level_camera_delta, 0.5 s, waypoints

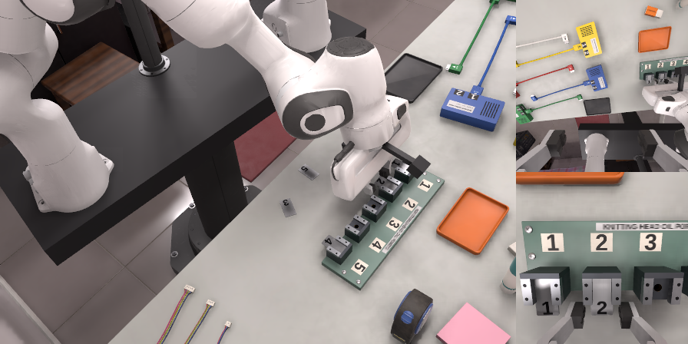R 138 747 575, 19 97 -17, -66 0 -75, 37. L 369 442 713, 0 100 0, -75 0 -66, 80. Camera 1578, -9 77 63, 99 11 0

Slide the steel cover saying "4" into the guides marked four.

R490487500500499500501 L500500500
